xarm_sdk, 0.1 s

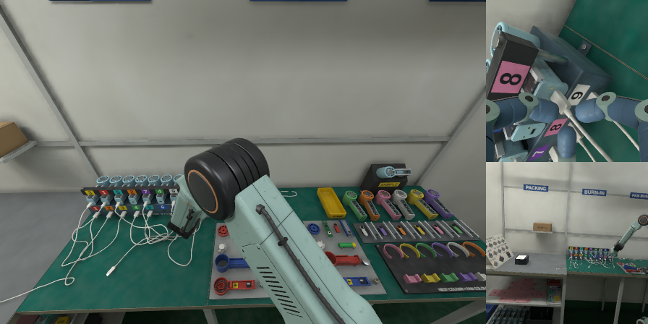R 620 78 97, 72 -34 -61, -54 29 -79, 19, tips 0 -17 133, 15 9 132, -15 9 132. Base. Camera 50 169 731, 71 -38 -59, -47 -88 0
arm.set_servo_cartesian([619.6, 77.6, 96.8, -127.7, 1.3, -116.3])
arm.set_gripper_position(111)
arm.move_thumb(0.0, -17.0, 132.5)
arm.move_index(15.1, 8.7, 132.2)
arm.move_middle(-15.1, 8.8, 132.1)
base.move(0.0, 0.0, 0.0)

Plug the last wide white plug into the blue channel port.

arm.set_servo_cartesian([613.7, 81.4, 99.3, -124.4, 1.5, -116.3])
arm.set_gripper_position(172)
arm.move_thumb(0.0, -22.2, 132.4)
arm.move_index(19.7, 11.2, 132.2)
arm.move_middle(-19.4, 11.2, 132.1)
